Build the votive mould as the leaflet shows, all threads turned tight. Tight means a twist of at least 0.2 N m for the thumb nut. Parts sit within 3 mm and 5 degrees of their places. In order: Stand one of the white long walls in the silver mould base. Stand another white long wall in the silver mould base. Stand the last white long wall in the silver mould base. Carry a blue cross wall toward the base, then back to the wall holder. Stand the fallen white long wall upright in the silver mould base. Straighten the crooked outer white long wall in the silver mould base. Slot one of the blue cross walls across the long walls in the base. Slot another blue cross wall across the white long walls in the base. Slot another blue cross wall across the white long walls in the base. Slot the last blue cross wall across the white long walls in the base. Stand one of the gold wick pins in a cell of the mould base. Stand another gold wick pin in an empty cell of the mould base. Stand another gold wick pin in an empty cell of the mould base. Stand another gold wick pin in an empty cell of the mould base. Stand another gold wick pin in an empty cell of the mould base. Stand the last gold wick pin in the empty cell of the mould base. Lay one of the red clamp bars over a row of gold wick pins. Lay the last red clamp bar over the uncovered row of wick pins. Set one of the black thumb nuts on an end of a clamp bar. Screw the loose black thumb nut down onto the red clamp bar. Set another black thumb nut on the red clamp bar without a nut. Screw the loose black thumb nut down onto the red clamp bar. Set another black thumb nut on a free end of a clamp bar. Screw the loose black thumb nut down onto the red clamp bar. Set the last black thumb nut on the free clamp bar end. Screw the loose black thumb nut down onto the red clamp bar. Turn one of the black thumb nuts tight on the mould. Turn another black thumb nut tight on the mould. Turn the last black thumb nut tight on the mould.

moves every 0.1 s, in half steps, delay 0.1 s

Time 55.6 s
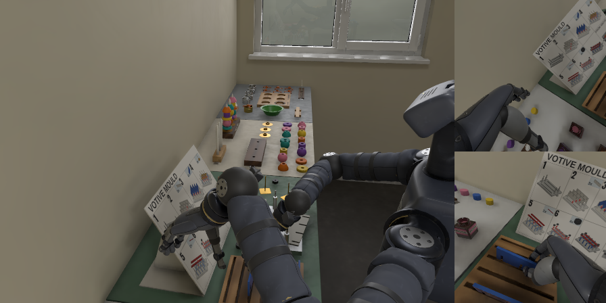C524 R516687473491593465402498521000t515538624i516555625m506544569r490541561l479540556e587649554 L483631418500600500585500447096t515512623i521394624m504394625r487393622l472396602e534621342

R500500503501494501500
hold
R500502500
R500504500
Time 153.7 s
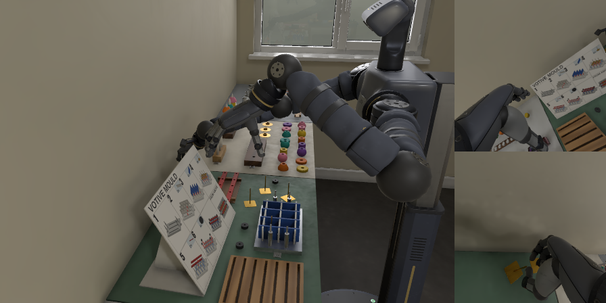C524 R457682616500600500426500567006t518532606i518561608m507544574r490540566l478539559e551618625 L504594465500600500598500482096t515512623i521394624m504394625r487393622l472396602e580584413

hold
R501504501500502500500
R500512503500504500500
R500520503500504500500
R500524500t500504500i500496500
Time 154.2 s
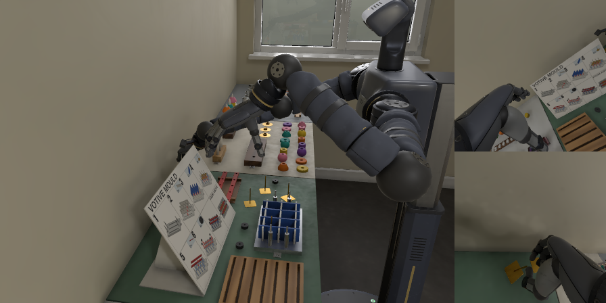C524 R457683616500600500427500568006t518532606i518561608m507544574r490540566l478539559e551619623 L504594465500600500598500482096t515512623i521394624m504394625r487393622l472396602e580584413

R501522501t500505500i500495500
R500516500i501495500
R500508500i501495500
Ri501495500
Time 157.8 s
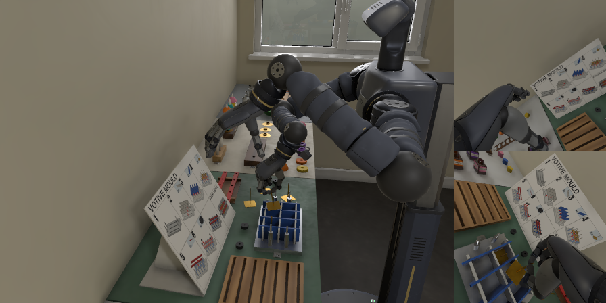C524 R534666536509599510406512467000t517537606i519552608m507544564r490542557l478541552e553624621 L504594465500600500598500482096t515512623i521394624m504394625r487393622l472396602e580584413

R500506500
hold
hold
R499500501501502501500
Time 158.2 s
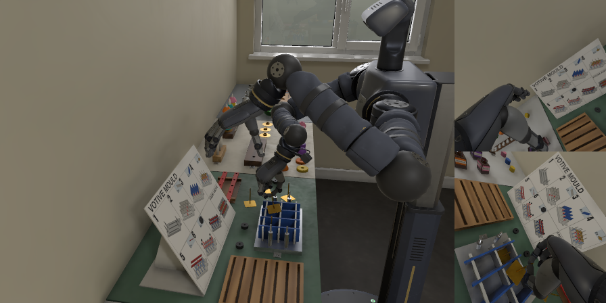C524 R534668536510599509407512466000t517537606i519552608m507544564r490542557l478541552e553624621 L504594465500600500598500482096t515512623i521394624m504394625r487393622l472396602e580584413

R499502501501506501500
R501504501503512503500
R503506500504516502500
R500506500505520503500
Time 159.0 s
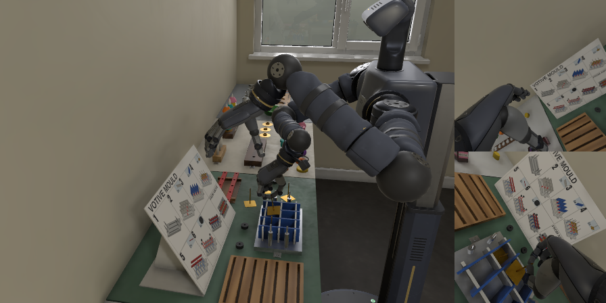C524 R534670537509599512402511485000t517537606i519552608m507544564r490542557l478541552e553627615 L504594465500600500598500482096t515512623i521394624m504394625r487393622l472396602e580584413

R499506499
R495506497
R492506494
R493506495
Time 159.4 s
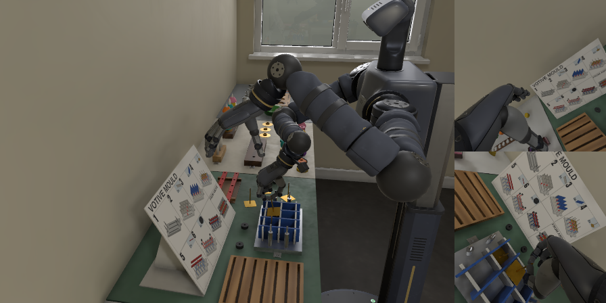C524 R533671536509599512401511487000t517537606i519552608m507544564r490542557l478541552e553627614 L504594465500600500598500482096t515512623i521394624m504394625r487393622l472396602e580584413

R497508500
R503512503498500504500
R507516505495500507500e503504513
R509522508491500511500
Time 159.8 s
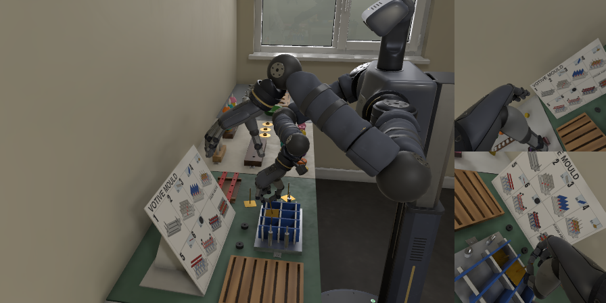C524 R533673536508599512401509487000t517537606i519552608m507544564r490542557l478541552e554628615 L504594465500600500598500482096t515512623i521394624m504394625r487393622l472396602e580584413

R509526508489500515500
R512530508489500515500
R511530506491500514500
R508528506492500512500
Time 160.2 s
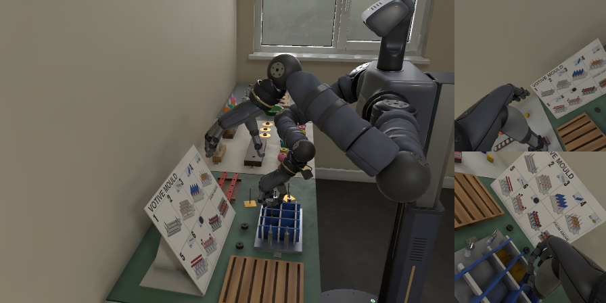C524 R535679537498600505401498486000t517537606i519552608m507544564r490542557l478541552e558632620 L504594465500600500598500482096t515512623i521394624m504394625r487393622l472396602e580584413

R505524503492500509500
R503518503
R501510501499500501500
R500504500
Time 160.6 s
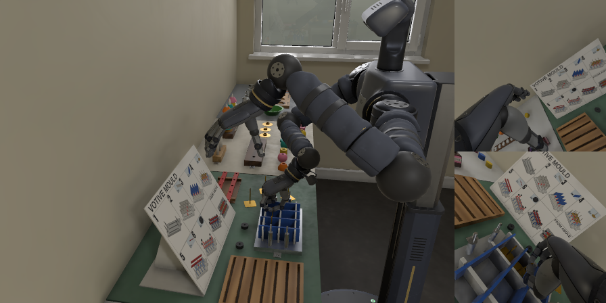C524 R536684538492600501401492487000t517537606i519552608m507544564r490542557l478541552e560635622 L504594465500600500598500482096t515512623i521394624m504394625r487393622l472396602e580584413

hold
R500500500
hold
Rt501503499i501497498
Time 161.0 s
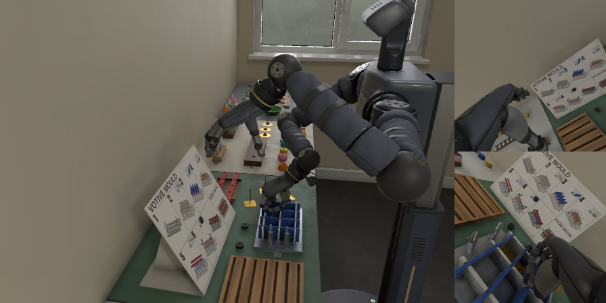C524 R536684537492600501401492486000t518537606i519552608m507544564r490542557l478541552e560635622 L504594465500600500598500482096t515512623i521394624m504394625r487393622l472396602e580584413

Rt500501500i500499500
Rt500499500i500501500
Rt500498500i500502500
Rt500497500i500503500
Rt500495501i499504500
Rt500494501i499508500m500499504r500499504l500499502
Rt500498500m500500506l501497503
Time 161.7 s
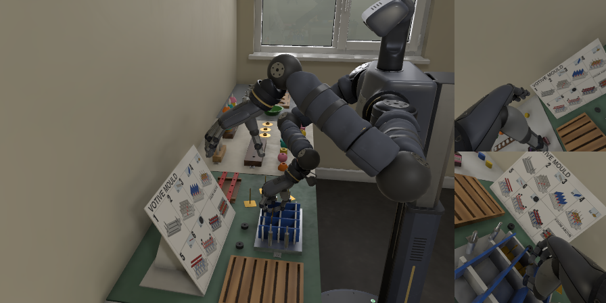C524 R536684537492600501401492486002t517533607i519556608m507544564r490542557l478541552e560635622 L504594465500600500598500482096t515512623i521394624m504394625r487393622l472396602e580584413

Rm500499507l501498504
Rm499500506r500500502l501498503
Rt500501500r500500502l500500502
R500498500r500500502l500500502
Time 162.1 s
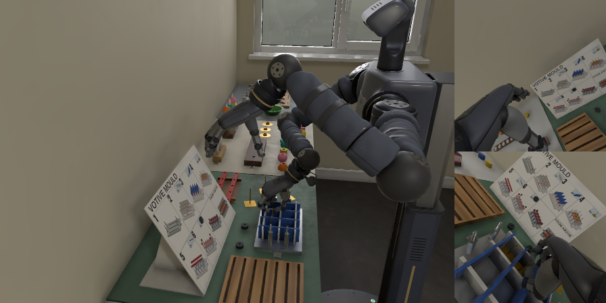C524 R536684537492600501401492486006t517532606i518562608m506543572r490541562l479539556e560635622 L504594465500600500598500482096t515512623i521394624m504394625r487393622l472396602e580584413

R500496500r500500502
R500484500m500500501r500500502l501500502
R500472503r500500502
R497466511500492500500e489474518
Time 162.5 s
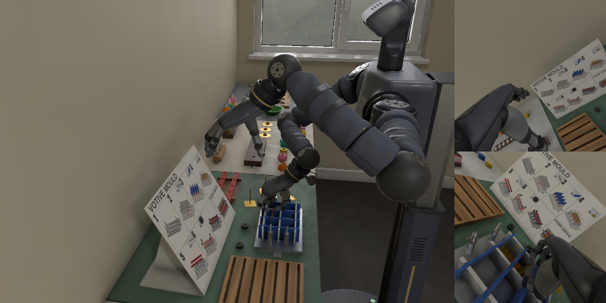C524 R536682537492600501401492486005t517532606i518562608m506543574r490541564l479539558e559634622 L504594465500600500598500482096t515512623i521394624m504394625r487393622l472396602e580584413

R489466523501482499500l500500501
R476474551502470496500
R466484579500460494500
R459494598500454494500e528428628
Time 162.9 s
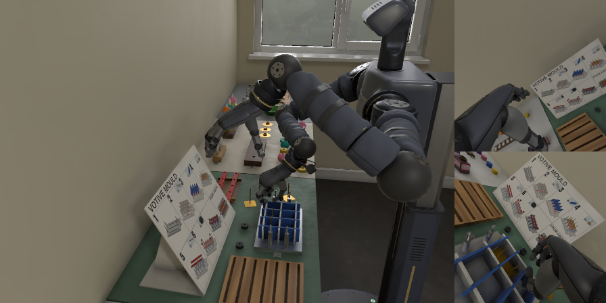C524 R532675545494600500405494470005t517532606i518562608m506543574r490541565l479539560e559624637 L504594465500600500598500482096t515512623i521394624m504394625r487393622l472396602e580584413

R456498604500452494500
R454504602502450493500
R456508598502450493500
R463516581502458496500
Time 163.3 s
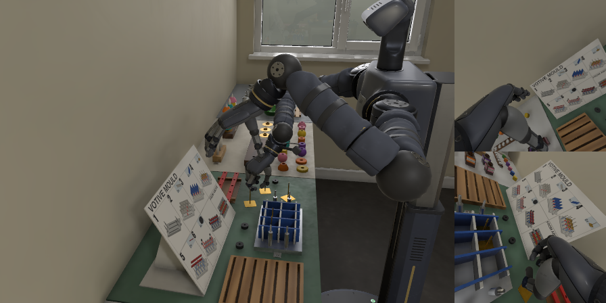C524 R523676567498600500421499439005t517532606i518562608m506543574r490541566l479539560e567608659 L504594466500600500598500482096t515512623i521394624m504394625r487393622l472396602e580584413

R472522562500468497500e510450526
R484526536499478499500
R492524515500488500500
R500518500
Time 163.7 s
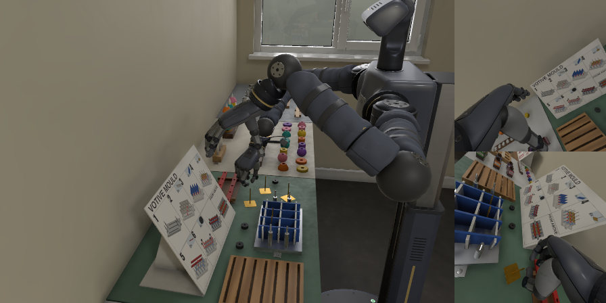C524 R518680578500600500435500424005t517532606i518562608m506543574r490541566l479539560e569602662 L504594466500600500598500482096t515512623i521394624m504394625r487393622l472396602e580584413

hold
hold
hold
R501510501499498499500
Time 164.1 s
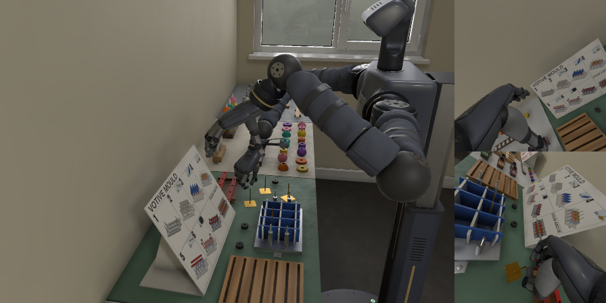C524 R518682578500600500436500423005t517532606i518562608m506543574r490541566l479539560e569602662 L504594465500600500598500482096t515512623i521394624m504394625r487393622l472396602e580584413

R503522500t500504500i500495500
R501528499500498500500
R501526499t500504500i500495500
R500516500i501494500
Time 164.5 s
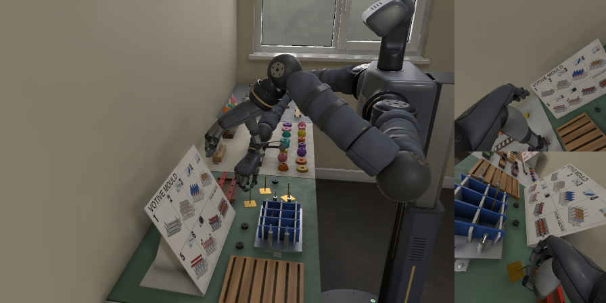C524 R519686578500600500437500422000t517536606i518558608m506543574r490541566l479539560e568605661 L504594465500600500598500482096t515512623i521394624m504394625r487393622l472396602e580584413

hold
Rt500501500i501494499
Rt500502500i500499499
Rt500500498i500498498
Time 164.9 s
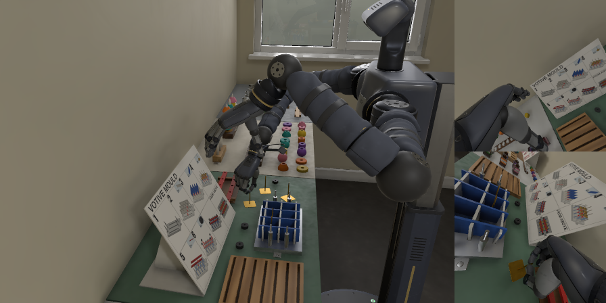C524 R519688578500600500437500422000t517537607i519553609m506543574r490541566l479539560e568605660 L504594465500600500598500482096t515512623i521394624m504394625r487393622l472396602e580584413

Rt501502497i501496497m500500497r500500497l501501498
Rl501500497
R500486500t501503499m500500497r500500497l501500497
R501470499501502499500t500503499i500497499m500500497r500500497l500500497
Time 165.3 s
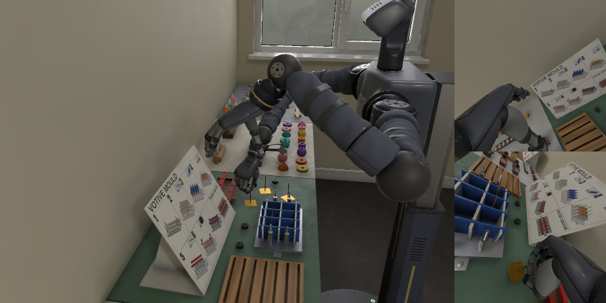C524 R519687578500600500437500422000t518537605i520552607m506543571r490541563l479539557e568605661 L504594465500600500598500482096t515512623i521394624m504394625r487393622l472396602e580584413

R503444492501506499500m500500497
R508424482503508497500m500500497r500500497l500500498
R519420459503510497500t500503499m500500497r500501497l501501498e482468489
R531428435504510496500e466476468
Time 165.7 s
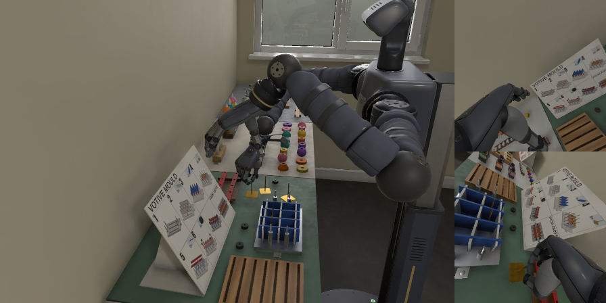C524 R521673573502600501433502426000t518537605i519552608m506543567r490541559l479539554e567599661 L504594466500600500598500482096t515512623i521394624m504394625r487393622l472396602e580584413

R539444417504510496500m500501498l500501499e457490455
R541456407504512496500e450498440
R544466405502512496500e448504426
R545474403503512497500i501496498m500501499r500501499l500501499e447506413
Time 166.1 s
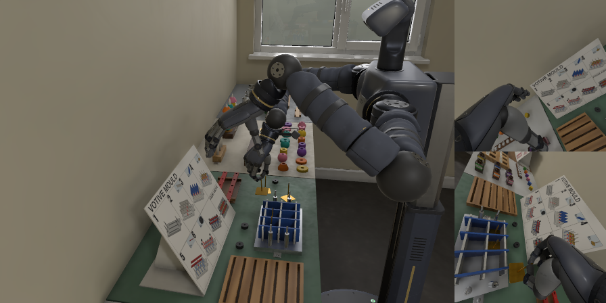C524 R529663555505600504427506432000t518537606i519552608m506544565r490541558l478540553e557598648 L504594465500600500598500482096t515512623i521394624m504394625r487393622l472396602e580584413

R547482402504512496500e449510404
R547486399504510496500e454510394
R547494399503510497500e463514389
R547504405503510497500e472518391
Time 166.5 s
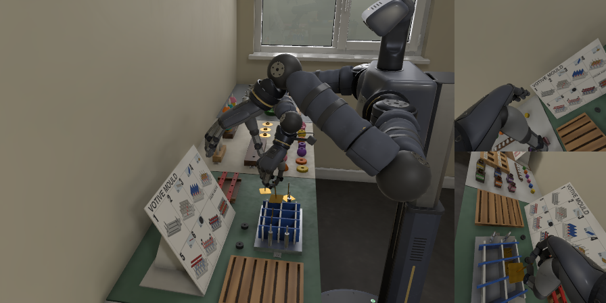C524 R539660533508600506422510438000t518537606i520551608m506545565r490542557l478541552e547600626 L504594465500600500598500482096t515512623i521394624m504394625r487393622l472396602e580584413

R537518424503510497500e484522410
R524530449501508499500e495526435
R513534475e502526466
R505530493499502499500e504518486
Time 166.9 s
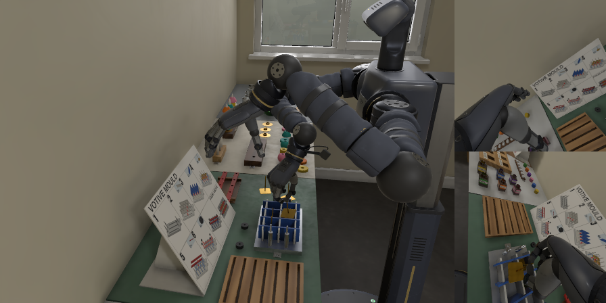C524 R544665521510599507419512443000t518537606i520551608m506545565r490542557l478541552e545606612 L504594465500600500598500482096t515512623i521394624m504394625r487393622l472396602e580584413

R500518500
hold
R500500500500500500500
hold
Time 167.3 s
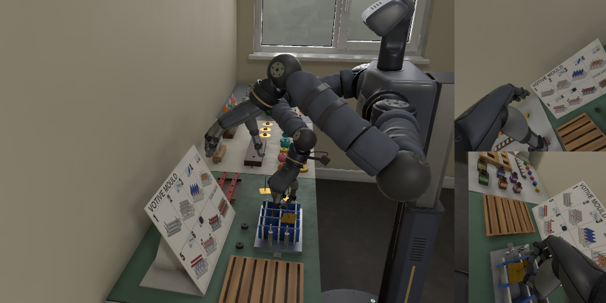C524 R544668521510599507419512443000t518537606i520551608m506545565r490542557l478541552e545607612 L504594465500600500598500482096t515512623i521394624m504394625r487393622l472396602e580584413

hold
R500500500500496500500
R500502500499490499500
R500506500497482497500
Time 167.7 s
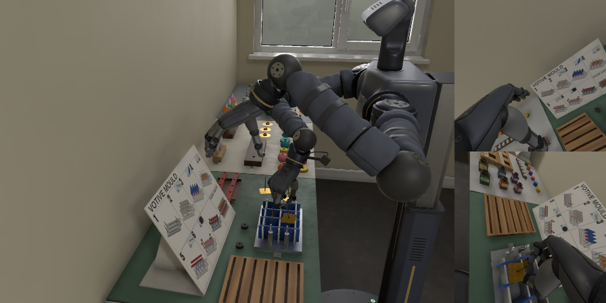C524 R545668521510599507421513440000t518537606i520551608m506545565r490542557l478541552e545607612 L504594465500600500598500482096t515512623i521394624m504394625r487393622l472396602e580584413

R500510500497476497500
R500508500497478497500
R499506499497484497500
R499506499499492499500
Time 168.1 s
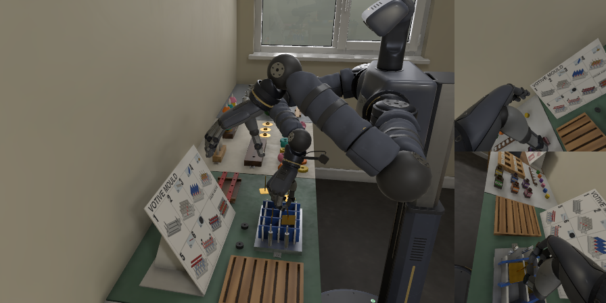C524 R544670521512599507431513429000t518537606i520551608m506545565r490542557l478541552e545607615 L504594465500600500598500482096t515512623i521394624m504394625r487393622l472396602e580584413

R499506499
R496506498
R493506495
R493508495
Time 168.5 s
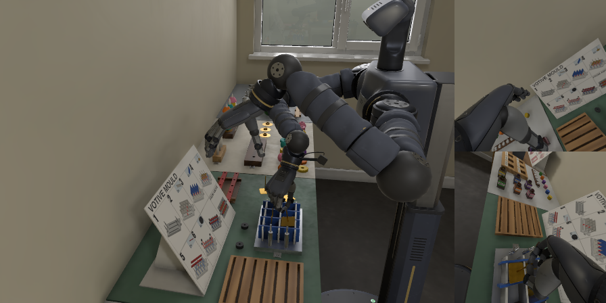C524 R543671520512599507432513428000t518537606i520551608m506545565r490542557l478541552e545607614 L504594465500600500598500482096t515512623i521394624m504394625r487393622l472396602e580584413

R497508497
R501512501498500504500
R507516505495500507500
R509522508492500509500
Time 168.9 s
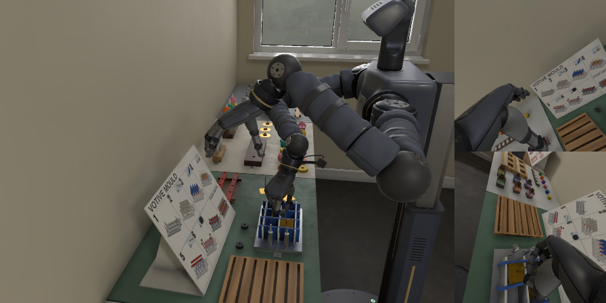C524 R543674520509599506431510428000t518537606i520551608m506545565r490542557l478541552e546610615 L504594465500600500598500482096t515512623i521394624m504394625r487393622l472396602e580584413

R511524509491500514500
R511530509489500515500
R511530506489500515500e515532516
R508528506491500511500
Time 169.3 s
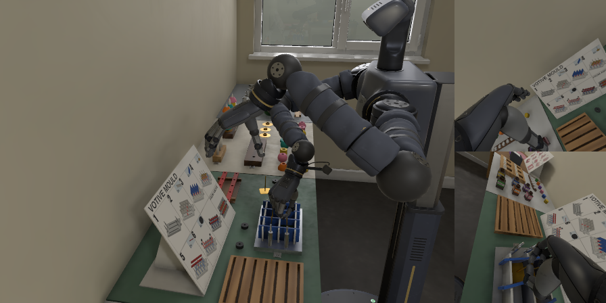C524 R545680521499600499431498428000t518537606i520551608m506545565r490542557l478541552e549616619 L504594465500600500598500482096t515512623i521394624m504394625r487393622l472396602e580584413

R505522503492500509500
R503516503
R501510501
R500506500
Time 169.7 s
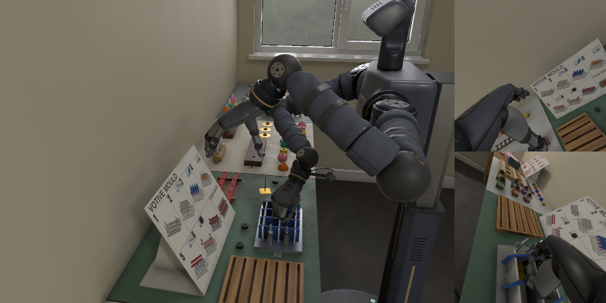C524 R546683522495600495431493428000t518537606i520551608m506545565r490542557l478541552e551620620 L504594465500600500598500482096t515512623i521394624m504394625r487393622l472396602e580584413

hold
hold
Rt501504499
Rt501503499i500498499
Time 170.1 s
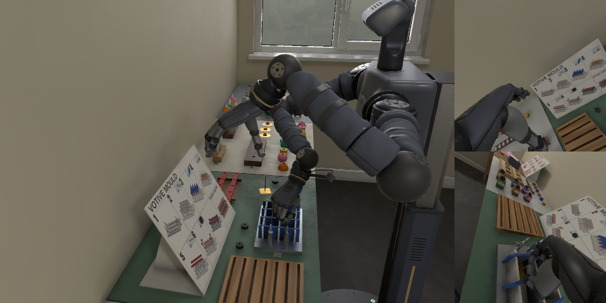C524 R546684522495600495431493428000t518537606i520551608m506545565r490542557l478541552e551621620 L504594465500600500598500482096t515512623i521394624m504394625r487393622l472396602e580584413

Rt500501500i500499500
R500498500t500499500i500501500
Rt500498500i500502500
Rt500496500i500503500
Rt500495500i500504500
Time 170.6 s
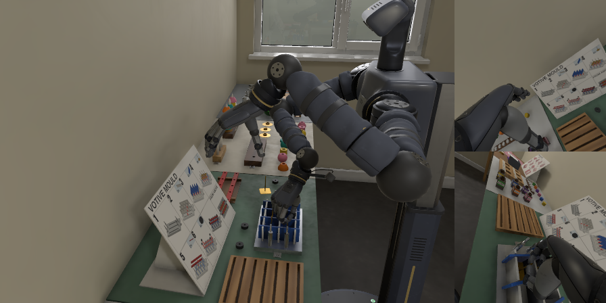C524 R546684522495600495431493428000t518535606i519554608m506545565r490542557l478541552e551620620 L504594465500600500598500482096t515512623i521394624m504394625r487393622l472396602e580584413

Rt500495501i499508500m500499504r500498503l501498502
Rt500499500m500500506r500497504l501498503
Rt500501500m500500506r500499506l501498503
Rm500499505r500500505l500500505
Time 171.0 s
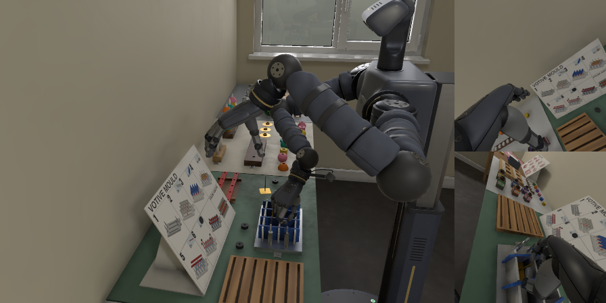C524 R546684522495600495431493428006t518532606i518562608m506545570r490540561l479539555e551620620 L504594465500600500598500482096t515512623i521394624m504394625r487393622l472396602e580584413

Rm500499504l500500504
Rm500500502r500500502
R500496500m500500501r500500501
R500486500r500500501l500500501
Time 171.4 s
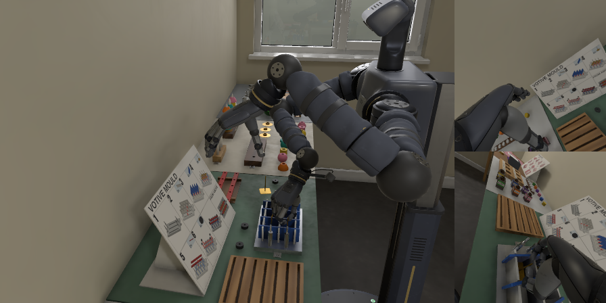C524 R546683522495600495431493428006t518532606i518562608m506544574r490540565l479539559e551620620 L504594465500600500598500482096t515512623i521394624m504394625r487393622l472396602e580584413

R500474503
R498466513
R496466528
R492476558501498499500e503466554
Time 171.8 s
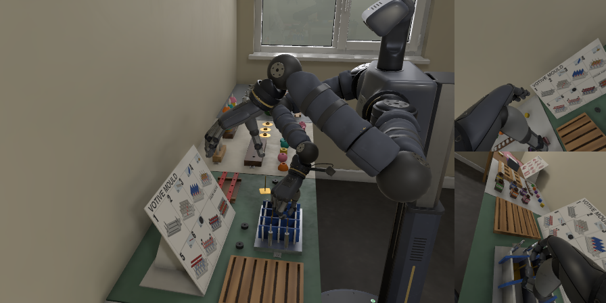C524 R545677524495600495431493428005t518532606i518562608m506543574r490540566l478539560e550617623 L504594465500600500598500482096t515512623i521394624m504394625r487393622l472396602e580584413

R488484586e514460584
R484492602501500499500e525460598
R484496611503500497500
R484498611502498496500
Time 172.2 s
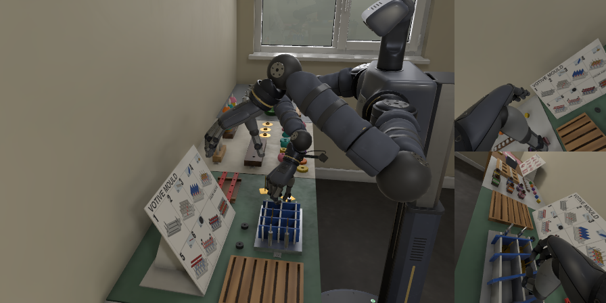C524 R543675545496600497432495427005t518532606i518562608m506543574r490540566l478539560e556608643 L504594466500600500598500482096t515512623i521394624m504394625r487393622l472396602e580584413

R484498611502498496500
R484500611e557450585
R484502611503500497500
R482504609503498497500
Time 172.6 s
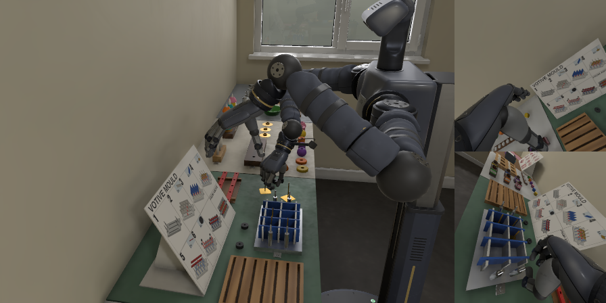C524 R540675568498600498432497427005t518532606i518562608m506543574r490540566l478539560e568598662 L504594465500600500598500482096t515512623i521394624m504394625r487393622l472396602e580584413

R482506609503498497500
R482508612
R484510608503500497500
R485514591e549476531
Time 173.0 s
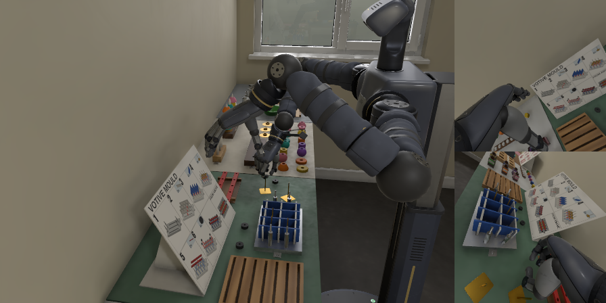C524 R536676592499600499433499426005t518532606i518562608m506543574r490540566l478539560e583589674 L504594466500600500598500482096t515512623i521394624m504394625r487393622l472396602e580584413

R489518569e540494524
R495524539501498499500e518510508
R498526515
R500518503
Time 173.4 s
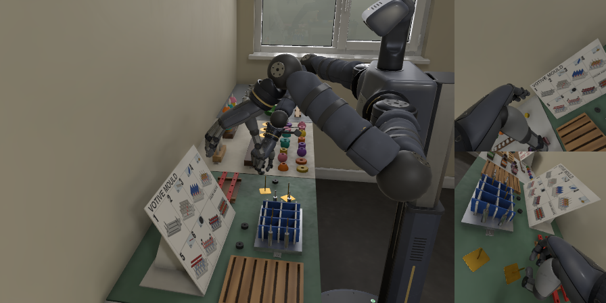C524 R535681602500600500433500426005t518532606i518562608m506543574r490540566l478539560e588590677 L504594466500600500598500482096t515512623i521394624m504394625r487393622l472396602e580584413

hold
hold
hold
R501510499
R500522497501502499500t500504500i500495499
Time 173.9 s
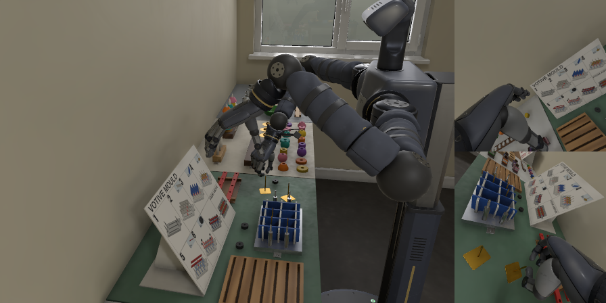C524 R535682602500600500433500426005t518532606i518562608m506543574r490540566l478539560e587591676 L504594465500600500598500482096t515512623i521394624m504394625r487393622l472396602e580584413

R499528499t500505500
R500526500i500495500
R501516499i501495500
R500506500i501495500
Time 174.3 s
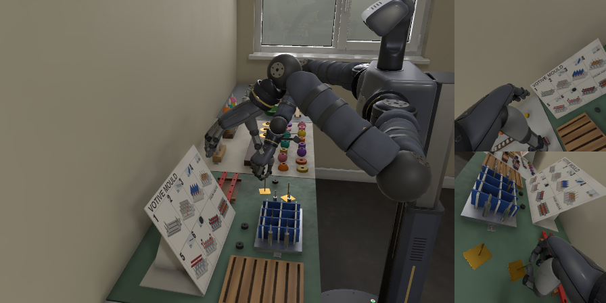C524 R535687602501600501433501426000t518537606i518557608m506543574r490540566l478539560e586595676 L504594465500600500598500482096t515512623i521394624m504394625r487393622l472396602e580584413

Rt500501500i501495500
Rt500499500i499500500
Rt500500499i500499499l500500499
Rt500502498i500498498m500500497r500500497l501500497
R501498501t501503498i501496498
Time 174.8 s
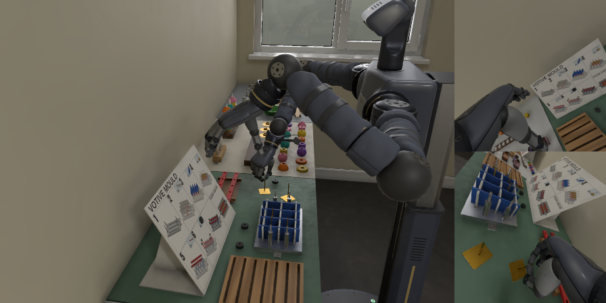C524 R535688602500600501433501426000t518537606i519554608m506543574r490540566l478539559e586595675 L504594465500600500598500482096t515512623i521394624m504394625r487393622l472396602e580584413

R500484500t500503499m500500497r500500497
R500466497500502500500m500500497r500500497l500500498
R501440489501506499500t500503499m500500497l500500498
R501420477502508496500i500497499m500500497r500500497l500500498e499460501
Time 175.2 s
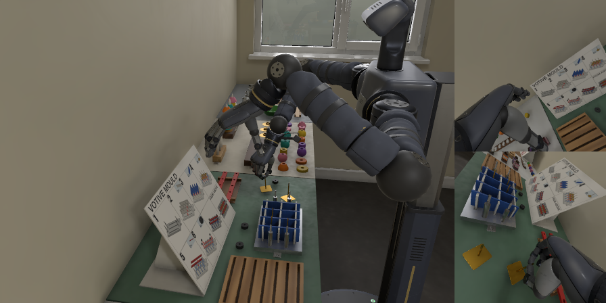C524 R535683601500600501432501427000t517537606i519552607m506544569r490540562l479539556e588591676 L504594465500600500598500482096t515512623i521394624m504394625r487393622l472396602e580584413

R503416449503508495500m500500497l500501498e475462487
R503426422504510496500t501504499m500500497r500501498e449478470
R503442404504510496500e428490452
R503456395504510496500i501496498m500501498r499501498l500501499
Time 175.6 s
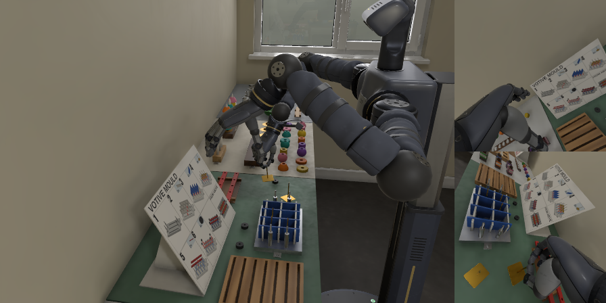C524 R536666589503600503427505432000t518538606i519552608m506544566r490541559l479540554e578586671 L504594466500600500598500482096t515512623i521394624m504394625r487393622l472396602e580584413

R504468390504510496500
R504476387503510495500
R505488386503510495500e410506396
R506500390503510497500e423512392
